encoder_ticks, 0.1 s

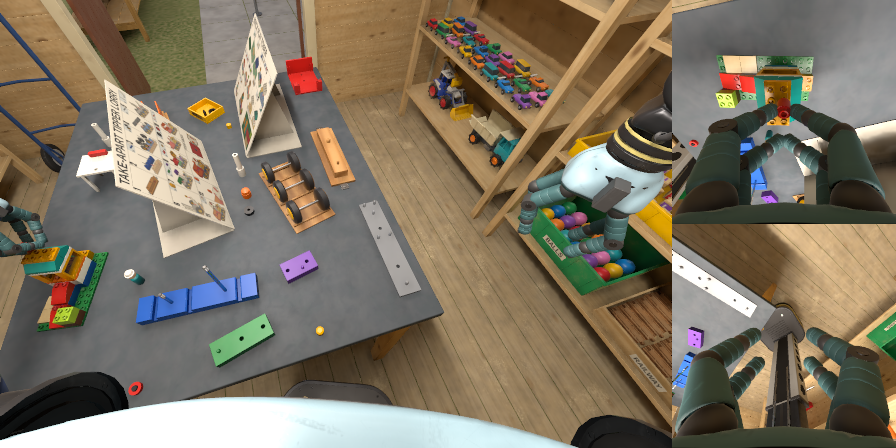R joints 108 78 -93 124 -74 100 -10, 363 -289 1127, -7 4 -100, -54 -84 0, 46, tips 19 -31 131, 19 31 131, -19 31 131, -19 -31 131. L joints 54 82 -65 51 -82 81 -21, 370 666 957, 1 -10 -100, 98 21 -1, 10, tips 19 13 131, 19 -13 131, -19 -6 128, -19 5 128. Torso joints 779. Base. Head 4 56. Camera 124 6 1467, 56 4 -83, 7 -100 0
3277,2937,985,3459,1202,3190,1936,46,19,-31,131,19,31,131,-19,31,131,-19,-31,131,2662,2977,1303,2626,1118,2967,1810,10,19,13,131,19,-13,131,-19,-6,128,-19,5,128,779,0,0,2048,2095,2686

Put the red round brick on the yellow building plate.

3277,2938,985,3459,1202,3190,1936,46,19,-31,131,19,31,131,-19,31,131,-19,-31,130,2658,2973,1301,2623,1116,2961,1810,0,19,-1,125,19,10,119,-19,8,121,-19,-9,120,779,0,0,2048,2095,2686
